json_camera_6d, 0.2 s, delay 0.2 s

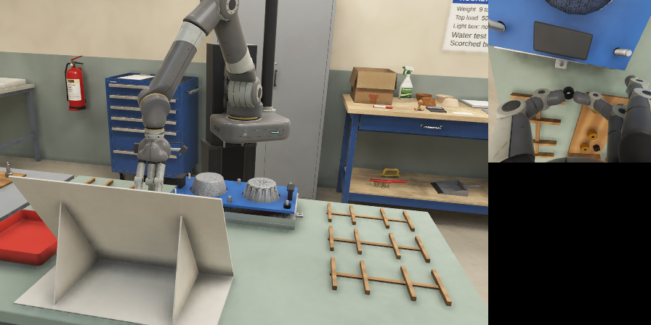R -287 88 1274, -4 96 27, -4 27 -96, 14, tips 0 -21 159, 30 105 171, 0 16 161, -30 105 171. Base. Camera 549, 4 -95 -32
{"arm": {"position": [-0.287, 0.088, 1.274], "rotation": [0.998, 0.052, -0.024, -0.037, 0.270, -0.962], "gripper": 0.014, "thumb": [0.000, -0.021, 0.159], "index": [0.030, 0.105, 0.171], "middle": [0.000, 0.016, 0.161], "ring": [-0.030, 0.105, 0.171]}, "base": [0.000, 0.000, 0.000]}

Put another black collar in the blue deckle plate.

{"arm": {"position": [-0.251, 0.028, 1.288], "rotation": [0.938, 0.146, -0.313, -0.342, 0.250, -0.906], "gripper": 0.000, "thumb": [0.000, -0.017, 0.156], "index": [0.030, 0.097, 0.176], "middle": [0.000, 0.009, 0.157], "ring": [-0.030, 0.097, 0.176]}, "base": [0.000, 0.000, 0.000]}
